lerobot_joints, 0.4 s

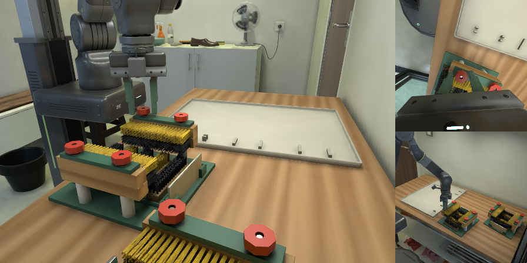R joints 33 38 98 0 45 -146, 394 -293 121, 0 0 -100, 92 39 0, 38. Torso joints 434. Base. Camera 693 -799 301, -30 88 -38, 95 32 -1
{"j1.pos": 32.8, "j2.pos": 37.5, "j3.pos": 97.9, "j4.pos": 0.0, "j5.pos": 44.6, "j6.pos": -145.7, "grip.pos": 34, "t1.pos": 434.5, "forward.pos": 0.0, "left.pos": 0.0, "turn_left.pos": 0.0}

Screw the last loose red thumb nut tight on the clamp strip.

{"j1.pos": 32.9, "j2.pos": 37.3, "j3.pos": 98.1, "j4.pos": 0.4, "j5.pos": 44.2, "j6.pos": -151.3, "grip.pos": 14, "t1.pos": 434.5, "forward.pos": 0.0, "left.pos": 0.0, "turn_left.pos": 0.0}
